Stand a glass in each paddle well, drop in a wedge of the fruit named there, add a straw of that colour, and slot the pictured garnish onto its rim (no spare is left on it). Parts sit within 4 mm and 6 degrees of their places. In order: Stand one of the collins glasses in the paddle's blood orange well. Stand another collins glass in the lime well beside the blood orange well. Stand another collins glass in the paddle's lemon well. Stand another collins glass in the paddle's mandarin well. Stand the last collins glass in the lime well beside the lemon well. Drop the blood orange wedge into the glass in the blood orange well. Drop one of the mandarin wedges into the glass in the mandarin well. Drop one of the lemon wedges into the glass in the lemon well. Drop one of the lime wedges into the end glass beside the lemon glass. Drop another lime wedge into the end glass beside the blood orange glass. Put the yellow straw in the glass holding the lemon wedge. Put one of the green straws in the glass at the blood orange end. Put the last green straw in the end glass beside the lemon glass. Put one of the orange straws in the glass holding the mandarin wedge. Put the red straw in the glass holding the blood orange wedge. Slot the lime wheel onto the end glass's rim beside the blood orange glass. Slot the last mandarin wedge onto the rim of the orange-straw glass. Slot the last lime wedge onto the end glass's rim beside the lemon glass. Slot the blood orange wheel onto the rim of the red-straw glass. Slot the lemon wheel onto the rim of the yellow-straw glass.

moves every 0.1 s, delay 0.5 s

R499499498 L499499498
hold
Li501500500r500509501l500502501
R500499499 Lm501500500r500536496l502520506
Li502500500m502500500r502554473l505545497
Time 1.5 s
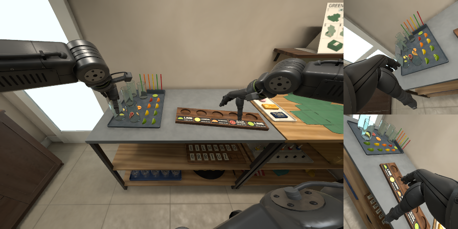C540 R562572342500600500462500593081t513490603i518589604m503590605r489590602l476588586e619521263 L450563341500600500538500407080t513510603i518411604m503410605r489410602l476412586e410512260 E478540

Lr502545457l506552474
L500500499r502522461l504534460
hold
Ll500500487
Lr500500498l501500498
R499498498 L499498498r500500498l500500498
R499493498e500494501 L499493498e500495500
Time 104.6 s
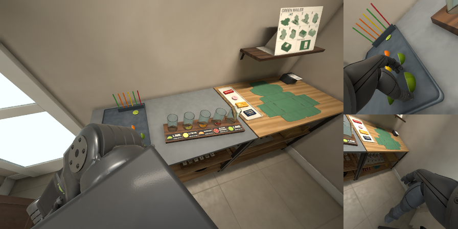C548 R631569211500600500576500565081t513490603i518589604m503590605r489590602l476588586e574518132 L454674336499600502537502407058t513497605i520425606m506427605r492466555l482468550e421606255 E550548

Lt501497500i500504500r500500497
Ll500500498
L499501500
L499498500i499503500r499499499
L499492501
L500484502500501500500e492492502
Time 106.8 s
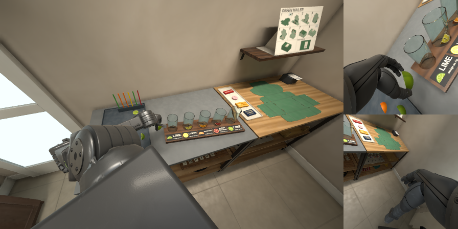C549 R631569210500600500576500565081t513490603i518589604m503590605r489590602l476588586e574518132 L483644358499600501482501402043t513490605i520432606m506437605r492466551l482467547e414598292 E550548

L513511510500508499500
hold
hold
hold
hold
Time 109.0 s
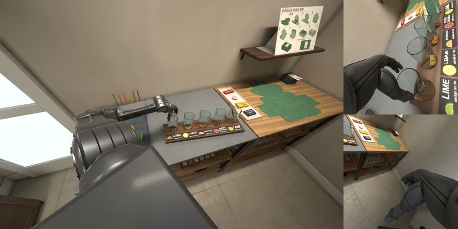C549 R631569210500600500576500565081t513490603i518589604m503590605r489590602l476588586e574518132 L504641373499600500445499417062t513498605i520423606m506424605r492466553l481467548e424590319 E550548

hold
Ll500500501
hold
hold
hold
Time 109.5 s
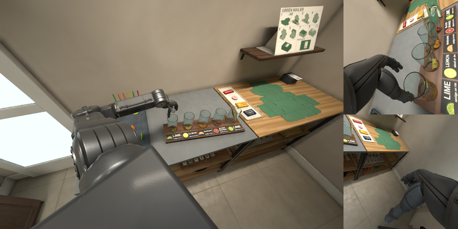C549 R631569210500600500576500565081t513490603i518589604m503590605r489590602l476588586e574518132 L504632373499600500445500417064t513499605i520422606m506423605r492466555l482467549e423587320 E550548

hold
hold
L499499499
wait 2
B501500499
B506500489
B515501472
B524501455
B530501446
B530501447
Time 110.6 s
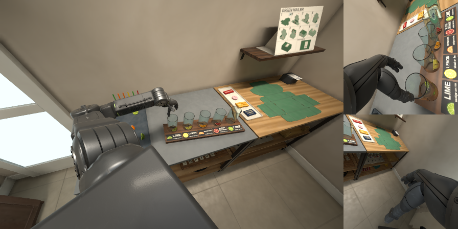C549 R631569210500600500576500565081t513490603i518589604m503590605r489590602l476588586e574518132 L504630373499600500445499417064t513499605i520422606m506423605r492466555l482467550e423586321 E550548

B524501457
L499499497501500500500 B513501475
hold
hold
L495498497
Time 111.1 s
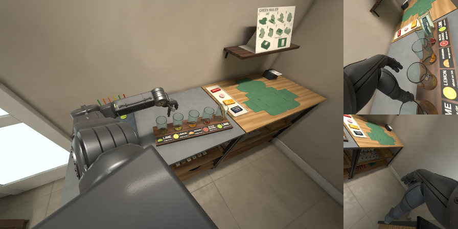C548 R631569211500600500576500565081t513490603i518589604m503590605r489590602l476588586e575518132 L504630373500600500445500417064t513499605i520422606m506423605r492466555l482467550e424586321 E550548

hold
hold
hold
hold
hold
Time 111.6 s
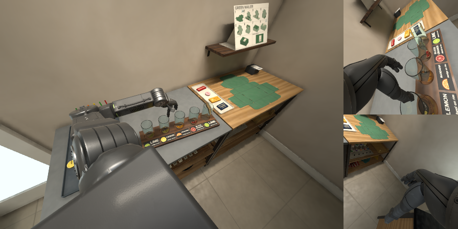C549 R630569210500600500576500565081t513490603i518589604m503590605r489590602l476588586e572518131 L503630372499600501445500417064t513499605i520422606m506423605r492466555l482467550e422586319 E550548

hold
hold
hold
hold
hold
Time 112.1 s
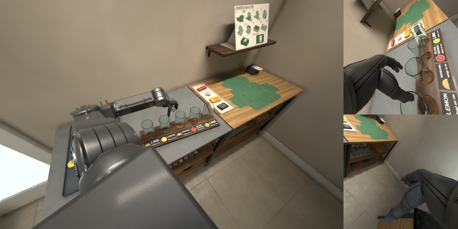C549 R631569210500600500576501565081t513490603i518589604m503590605r489590602l476588586e573518131 L503631373499600500445500417064t513499605i520422606m506423605r492466555l482467550e422586320 E550548

hold
L494487497500498500500
L487476494500496500500t500502500i500498500m500498500
L469474485500489500500
L450481477500482500500e471506458
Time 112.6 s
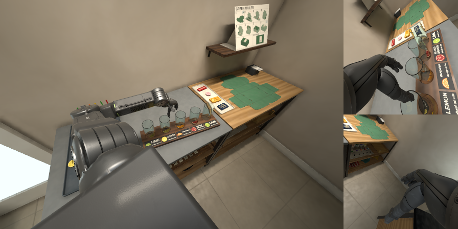C549 R631569210500600500576500565081t513490603i518589604m503590605r489590602l476588586e574518132 L504630373499600501445500417064t513499605i520422606m506423605r492466555l482467550e423586320 E550548

L433495470501476500500e465511438
L424507467501473500500e466514424
L420517466501472500500
L420524466500471501500e483519409
L421529466500471501500
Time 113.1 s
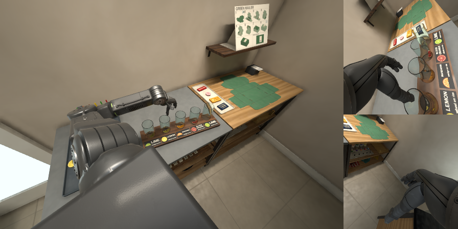C549 R631569210500600500576500565081t513490603i518589604m503590605r489590602l476588586e574518132 L500625371499600500448500415066t513500605i520421606m506421605r492466556l482467550e420585318 E550548

L422532466500471501500
L422533466500472501500e511515410
L423534466500472501500e523518414
L424536466500472501500e528516422
L425538466500472501500e527509434
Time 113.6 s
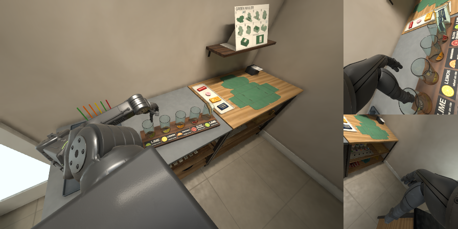C549 R631569210500600500576500565081t513490603i518589604m503590605r489590602l476588586e574518132 L474628360501600501479501402067t513501605i520420606m506421605r492466555l482467550e409592290 E550548

L428540467500473501500
L432542469500475501500
L439545472500478501500
L448547476500481500500
L462545483500486500500
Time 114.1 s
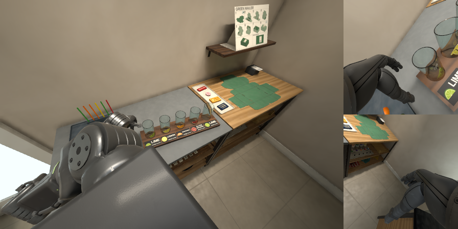C548 R631569211500600500576500565081t513490603i518589604m503590605r489590602l476588586e574518132 L444640347500600501517501401067t513501605i520420606m506421605r492466556l482467550e413598257 E550548

L476539489500491500500
L488527494
L495516497
L498507499
hold
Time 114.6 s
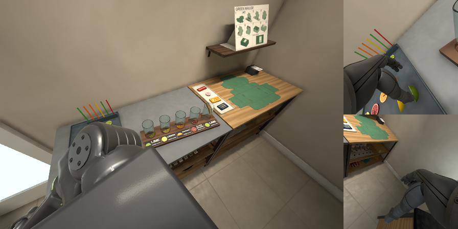C548 R631569211500600500576500565081t513490603i518589604m503590605r489590602l476588586e574518132 L419656336500600502547502412067t513501605i520420606m506421605r492466556l482467550e422600241 E550548

hold
hold
hold
hold
L500501502
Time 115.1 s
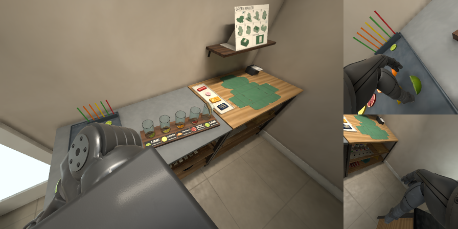C548 R631569211500600500576500565081t513490603i518589604m503590605r489590602l476588586e574518132 L413666333500600502554502416067t513501605i520420606m506421605r492466556l482467550e426603240 E550548

hold
hold
L500500501
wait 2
L500510500500499500500
L500519501
L500525501
L501526501t500498500i500501500m500503500
L501524500t500493500i500507500m500509500
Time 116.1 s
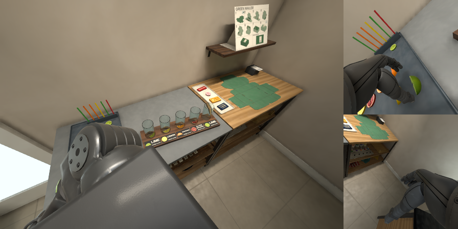C548 R631569211500600500576500565081t513490603i518589604m503590605r489590602l476588586e574518132 L413666333500600502554502416067t513501605i520420606m506421605r492466556l482467550e426603240 E550548

L500520500t500489500i500510500m500512500
L500514500t500490500i500510500m500512500
Lt500490500i500510500m500505500
Lt500501500i500502500m500505500
Lt500499500i500499500m500501500
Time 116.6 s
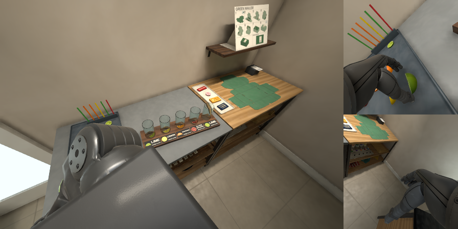C548 R631569211500600500576500565081t513490603i518589604m503590605r489590602l476588586e574518132 L413672333500600502554502416067t513501605i520421606m506421605r492466556l482467550e428606241 E550548

Lt501498500i499500500r500500498l501500498
Lt501496500i499502500m500501500
Lr500500497
L499501501l500500498
L499498501i500503500m500501500r500500498
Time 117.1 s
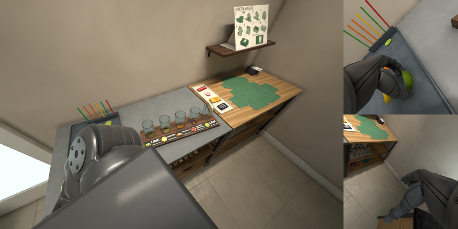C548 R631569211500600500576500565081t513490603i518589604m503590605r489590602l476588586e574518133 L413677334500600502554502416046t512491605i520430606m506435605r492466556l482467550e430608243 E550548

L499491501r500499498
L499483501t500496500m500501500e494492496
L500471501i500504500l500499499e490488494
L502461501e486484493
L507446503500501500500m500501500
L513435506500503500500i500504499
L524429511500506500500
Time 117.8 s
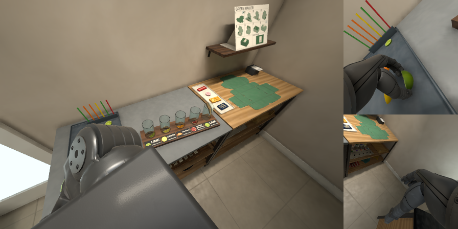C548 R631569211500600500576500565081t513490603i518589604m503590605r489590602l476588586e574518132 L413676333500600502554502416044t513491605i520430606m506437605r492466551l482467547e430608242 E550548

L536430516499509500500
L550439521499512500500t501495500m500501500
L560449525499515500500e481499537
L569463529499517500500e486508548
L574474532500518500500e491514558
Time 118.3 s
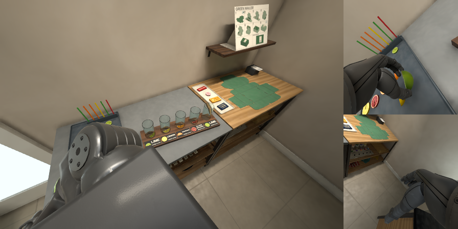C548 R631569211500600500576500565081t513490603i518589604m503590605r489590602l476588586e574518132 L415657335499600502553502415043t512490605i520431606m505438605r492465551l482466546e425602240 E550548

L577485533500519500500e497517566
L579492534500519500500e491505577
L579496534500519500500e486488589
L579499534500519499500e488476598
L579501534499519499500e498471602
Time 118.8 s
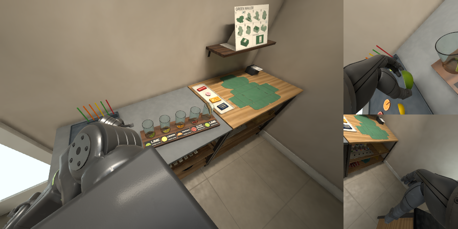C548 R631569211500600500576500565081t513490603i518589604m503590605r489590602l476588586e574518132 L436636343499600501538502407042t512490605i520430605m505439605r492465551l482466546e417599249 E550548

L580501534499519499500e508460608
L580501534499520499500e519445612
L580501532500520499500e531429612
L572501530500518500500e541430597
L561499529500515500500e543462566
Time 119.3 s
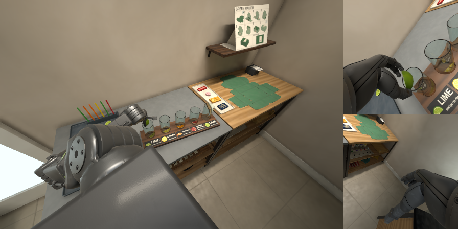C549 R631569210500600500576500565081t513490603i518589604m503590605r489590602l476588586e574518132 L466634357499600502514502401042t512490605i520430605m505439605r492465551l482466546e413600279 E550548

L554498530500513500500e543503536
L560498530500514499500
L570499531500517499500
L579500532500519499500
L584500533500521499500
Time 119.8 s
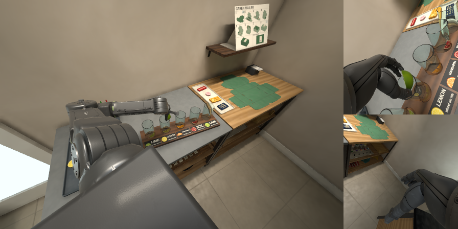C549 R631569210500600500576500565081t513490603i518589604m503590605r489590602l476588586e574518131 L498635369499600501487501401042t513490605i520430605m505439605r492465551l482466546e420580321 E550548

L585500532500521499500t501495499i499505500
L585500532500521499500
L583500531501520499500
L580500531501519498500
L574501528501518498500
